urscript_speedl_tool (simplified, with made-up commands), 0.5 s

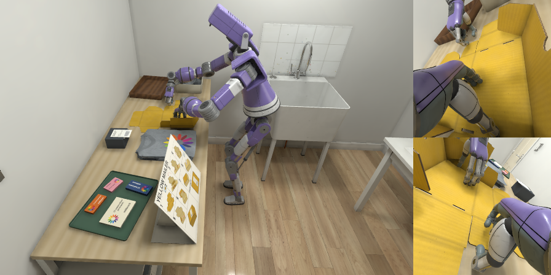R -255 980 1728, -1 99 -13, -15 -13 -98, 25, tips 16 19 107, 17 75 107, 6 44 74, -10 40 66. L -151 977 1501, 1 100 -4, 54 -3 -84, 94, tips 15 7 125, 21 -100 125, 4 -103 125, -12 -101 121. Base. Camera 1796, 2 60 80, 100 -3 0

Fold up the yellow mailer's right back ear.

right: speedl(in_tool([0.005, 0.028, 0.027, 0.00, 0.00, 0.00]), a=5)
right: rq_move(189)
right: set_thumb([0.000, 0.000, 0.000])
right: set_index([0.000, 0.000, 0.000])
right: set_middle([0.000, 0.000, 0.000])
right: set_ring([0.000, 0.000, 0.000])
left: speedl(in_tool([0.000, 0.000, 0.000, 0.00, 0.00, 0.00]), a=5)
left: rq_move(29)
left: set_thumb([0.000, 0.000, 0.000])
left: set_index([0.000, 0.000, 0.000])
left: set_middle([-0.001, 0.003, -0.002])
left: set_ring([0.000, 0.000, 0.000])
set_base([0.000, 0.000, 0.000])
